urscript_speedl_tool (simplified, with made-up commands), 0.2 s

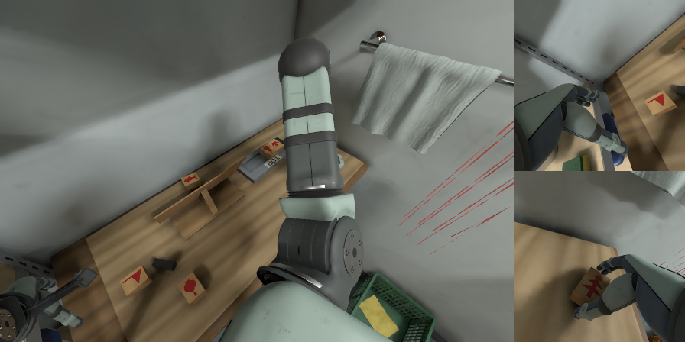R 266 569 525, -10 92 38, 97 0 23, 72, tips 12 -3 105, 20 82 105, 5 82 105, -8 34 55. L -338 410 55, 1 100 0, 86 -1 -52, 81, tips 13 10 103, 18 -89 104, 3 -89 105, -11 -90 102. Base. Head -59 49. Camera 1467, 0 75 66, 100 0 0

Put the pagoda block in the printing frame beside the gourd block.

right: speedl(in_tool([0.000, 0.000, 0.000, 0.00, 0.00, 0.00]), a=5)
right: rq_move(29)
right: set_thumb([0.000, 0.000, 0.000])
right: set_index([0.000, -0.005, 0.000])
right: set_middle([0.000, 0.000, 0.000])
right: set_ring([0.000, 0.000, 0.000])
left: speedl(in_tool([-0.002, 0.001, 0.000, 0.00, 0.00, 0.00]), a=5)
left: rq_move(0)
left: set_thumb([0.000, 0.000, 0.000])
left: set_index([0.000, 0.000, 0.000])
left: set_middle([0.000, 0.000, 0.000])
left: set_ring([0.000, 0.000, 0.000])
set_base([0.000, 0.000, 0.00])
set_head([0.00, 0.00])
